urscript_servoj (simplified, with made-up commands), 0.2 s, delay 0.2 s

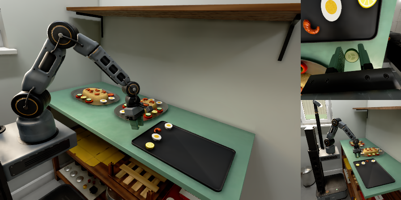R joints 42 22 113 -18 35 -124, 371 -327 65, 2 -26 -96, -100 -10 0, 34. Torso joints 471. Base. Camera -201 -759 495, 78 50 -38, 57 -82 8
servoj([0.7359, 0.3887, 1.9774, -0.3218, 0.6021, -2.1562])
rq_move(163)
set_torso([0.471])
set_base([0.000, 0.000, 0.0000])

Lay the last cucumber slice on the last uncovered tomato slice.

servoj([0.4604, 0.3504, 2.0178, -0.3519, 0.6437, -1.9648])
rq_move(166)
set_base([0.000, 0.000, 0.0004])
